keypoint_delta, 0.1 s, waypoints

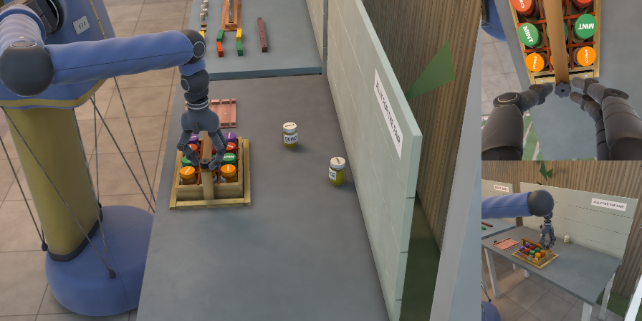R -173 1027 1473, -1 100 1, 98 1 -18, 32, tips 0 -28 177, 15 27 178, -15 27 178. Base. Camera 1185, -4 58 82, 100 6 0

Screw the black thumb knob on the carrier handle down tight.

R500500500504501486497501510t500500500i500499500m500500500 B500500500
